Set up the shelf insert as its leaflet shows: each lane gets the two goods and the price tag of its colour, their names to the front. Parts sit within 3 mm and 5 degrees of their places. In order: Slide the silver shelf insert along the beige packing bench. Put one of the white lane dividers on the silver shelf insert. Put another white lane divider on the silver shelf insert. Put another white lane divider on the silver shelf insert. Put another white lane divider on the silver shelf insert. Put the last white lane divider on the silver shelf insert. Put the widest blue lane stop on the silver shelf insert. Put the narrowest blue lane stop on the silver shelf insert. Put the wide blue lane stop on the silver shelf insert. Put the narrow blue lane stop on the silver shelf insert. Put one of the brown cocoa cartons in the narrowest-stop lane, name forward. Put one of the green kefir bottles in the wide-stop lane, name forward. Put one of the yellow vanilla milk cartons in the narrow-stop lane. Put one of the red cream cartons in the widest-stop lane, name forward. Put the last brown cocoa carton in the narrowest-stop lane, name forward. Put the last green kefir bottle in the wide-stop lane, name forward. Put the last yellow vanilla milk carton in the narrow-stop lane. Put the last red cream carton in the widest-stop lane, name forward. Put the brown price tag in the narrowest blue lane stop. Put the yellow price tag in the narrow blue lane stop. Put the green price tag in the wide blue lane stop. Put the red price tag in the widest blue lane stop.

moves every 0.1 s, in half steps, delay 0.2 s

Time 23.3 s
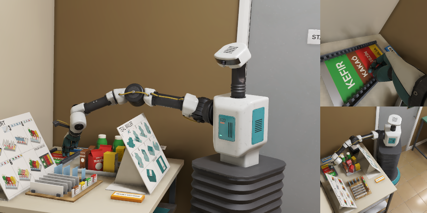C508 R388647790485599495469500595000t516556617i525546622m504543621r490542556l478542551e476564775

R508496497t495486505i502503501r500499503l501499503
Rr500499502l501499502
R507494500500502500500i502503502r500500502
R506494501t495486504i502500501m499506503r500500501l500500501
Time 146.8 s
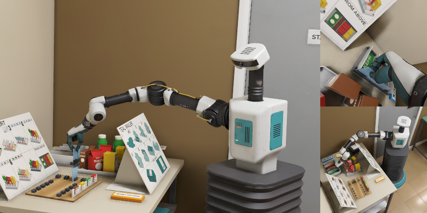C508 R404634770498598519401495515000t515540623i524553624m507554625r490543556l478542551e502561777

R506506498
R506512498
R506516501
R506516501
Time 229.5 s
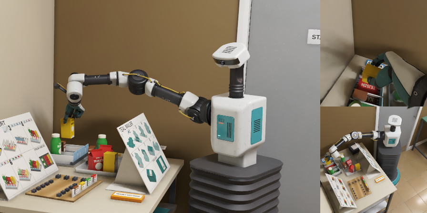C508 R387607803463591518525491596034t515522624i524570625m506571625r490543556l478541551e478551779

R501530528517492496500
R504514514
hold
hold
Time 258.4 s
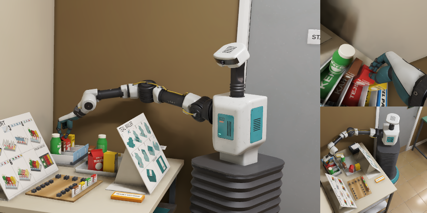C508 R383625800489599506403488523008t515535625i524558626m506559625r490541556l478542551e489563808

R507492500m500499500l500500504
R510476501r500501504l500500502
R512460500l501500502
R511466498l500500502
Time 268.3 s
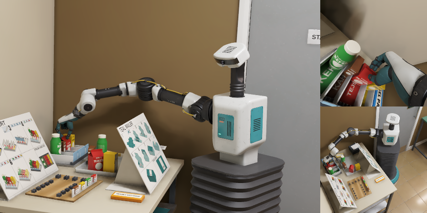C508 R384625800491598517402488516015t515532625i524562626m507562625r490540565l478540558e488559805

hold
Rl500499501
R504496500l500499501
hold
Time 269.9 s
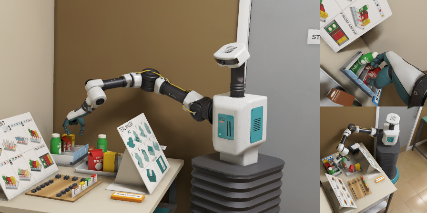C508 R404614770497596529400496501041t515519625i524575626m507575625r490540566l478539560e491547803

R553500423507488496500
R549500431505488497500
R543500444503490498500
R526498469
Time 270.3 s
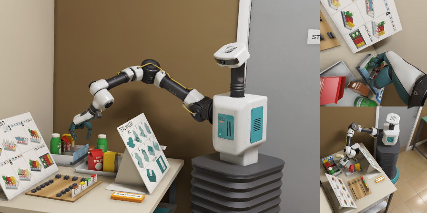C508 R415615753497594535400499492041t515519625i524575626m507575625r490540566l478539560e491535792

R511498491
hold
hold
hold
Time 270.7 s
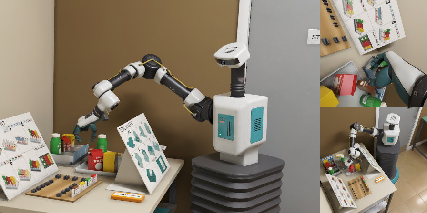C508 R420615746496593536401500488041t515519625i524575626m507575625r490540566l478539560e491530786

R503494498
B500500495
B500501481
B501501464
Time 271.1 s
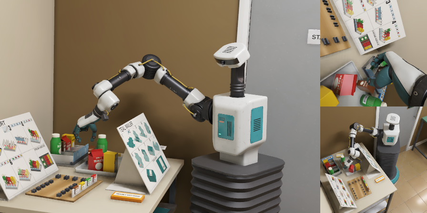C508 R420615746496593536401501488041t515519625i524575626m507575625r490540566l478539560e491530786

B501501454
B501501457
B500501471
hold
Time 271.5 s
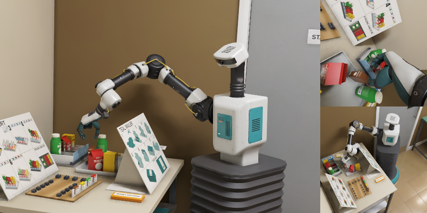C508 R423615764500593536400501499041t515519625i524575626m507575625r490540566l478539560e497530794

hold
hold
hold
hold
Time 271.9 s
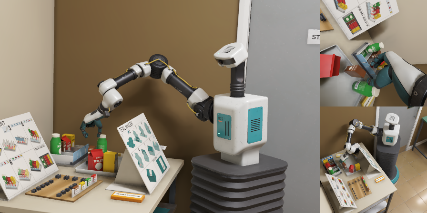C508 R424615770501593536400501502041t515519625i524575626m507575625r490540566l478539560e500530799

hold
R504522500
R503548501
R502562499
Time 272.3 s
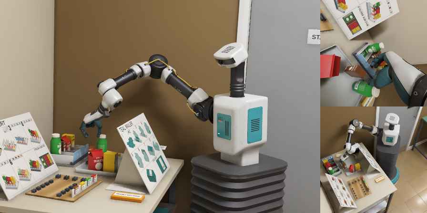C508 R424616770501593536400500502041t515519625i524575626m507575625r490540566l478539560e500530799

R502560499499502503500
R503550498
R504534500
R504516500
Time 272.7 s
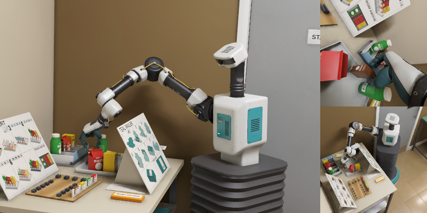C508 R424629770501593536400500503041t515519625i524575626m507575625r490540566l478539560e496533795

hold
hold
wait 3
R498496501
hold
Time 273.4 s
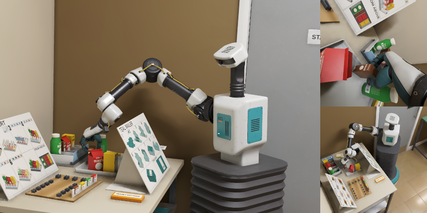C508 R424633770501593536400500503041t515519625i524575626m507575625r490540566l478539560e494535793

hold
hold
Rt500506500i500494500m500495500
hold
Rt500506500i500494500m500495500
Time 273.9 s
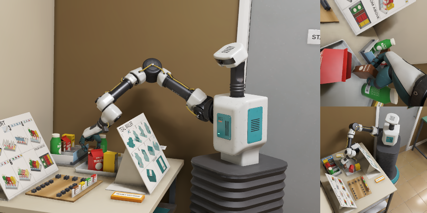C508 R424633770501593536400500503041t515519625i524575626m507575625r490540566l478539560e493535792

Rt500505500i500494500m500495500
Rt500505500i500494500m500495500
Rt500505500i500494500m500495500
Rt500500499i499499500m500498500
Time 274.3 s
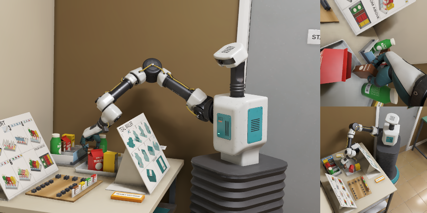C508 R424633770501593536400500503026t515526625i524567626m507568625r490540566l478539560e493535793

Rt501508498i499496499m499498499l500500499
Rt502515496i499494498m499496498r500500497l501500497
Rt502520495i499491497m499493497
Rr500500497l501501497
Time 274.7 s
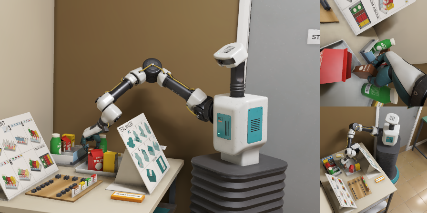C508 R424633770501593536400500503024t515526624i524565626m506566625r490540566l478539559e493535793

Ri499490497m500492497r500500497l501500498
Rr500500497l500500498
Rr500500497l500500498
hold
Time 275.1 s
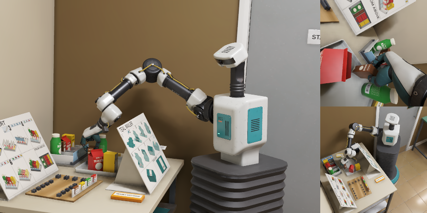C508 R424633770501593536400500503022t515528624i524565626m506566625r490540562l479540555e493535793

R502484499i498490497r500501497l500501498
R500462500
R501444502500508500500
R504442502500522500500r500501499l500501498
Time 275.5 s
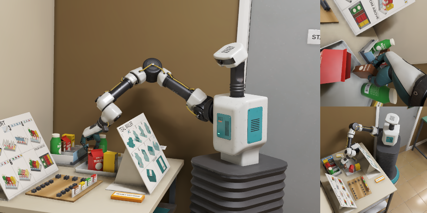C508 R423631770501593536400500503022t515528624i524565626m506566625r490540558l479540553e494535793

R506448501498534501500
R506456498497538499500
R507466500497540499500r499501499
R509474504499540498500
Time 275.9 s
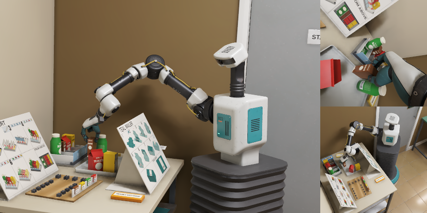C508 R424620770508594534403500524022t515528624i524565626m506566625r490541557l478541551e496530791

R512478504499540498500
R512482504497540499500r500502499
R512486504497540499500
R512490504497538499500
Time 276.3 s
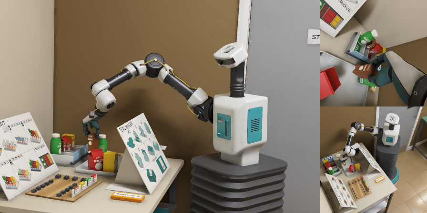C508 R426616771517594529412501548022t515528624i524565626m506566625r490542556l478541551e496528786

R512492504497540499500
R510492505499540498500
R510494505499538498500
R512496507497538499500
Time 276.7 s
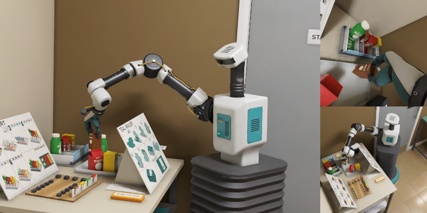C508 R428615772525595521430503571022t515528624i524565626m506566625r490543556l478541551e494529782

R512496507497540499500
R512496507499540498500
R512498504499540498500
R511498502499540498500
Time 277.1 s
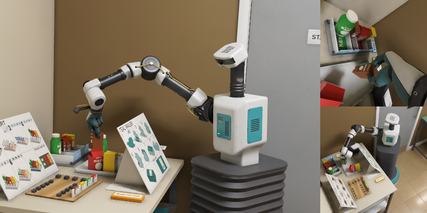C508 R430615773531595511453505588022t515528624i524565626m506566625r490543556l478541551e491532779

R510496501499538498500
R509496499501538497500
R511498498502540499500
R511498495500540500500
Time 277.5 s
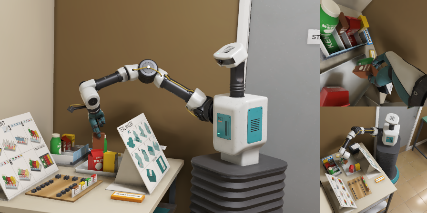C508 R431615773534594501480506598022t515528624i524565626m506566625r490543556l478541551e489535777

R511498495500540500500
R511498495502540499500
R513498494502540499500
R513498494500538500500
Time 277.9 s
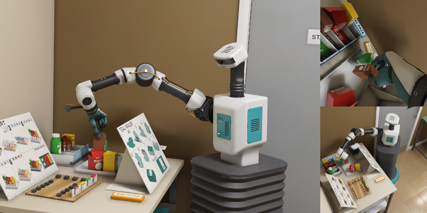C508 R433616772533594492510505599022t515528624i524565626m506566625r490543556l478541551e486540776

R514498496498540501500
R514498496500540500500
R512498497500538500500
R512500497501540502500
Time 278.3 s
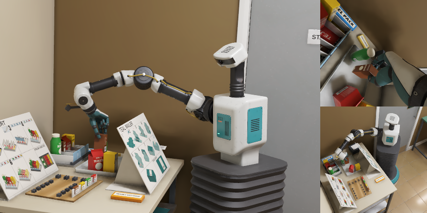C508 R435616770529594483538505592022t515528624i524565626m506566625r490543556l478541551e484544776

R513500499499540503500
R512500500498540501500
R510498501498540501500
R507498500498540501500
